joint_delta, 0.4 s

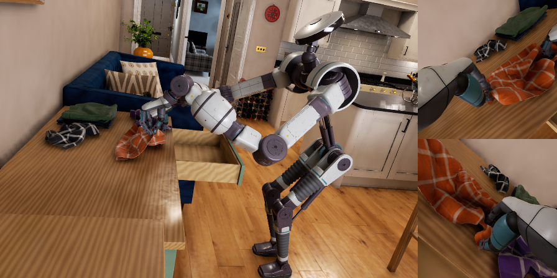R joints 82 27 -59 87 36 -70 39, 865 -51 841, 0 1 -100, 98 19 0, 43, tips 22 25 154, 30 88 155, 6 88 155. L joints 76 29 -26 86 40 -83 9, 891 240 959, -1 0 -100, -97 25 1, 0, tips 21 -46 153, 30 -63 155, 4 -59 153. Torso joints 441. Base. Camera 911 1529 1436, -20 -91 -35, -98 15 15

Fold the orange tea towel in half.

R496501499502499500501485t500508500i500491500m500492500 L501499500498500500499500t506462483i499527486m504511494 B500500500
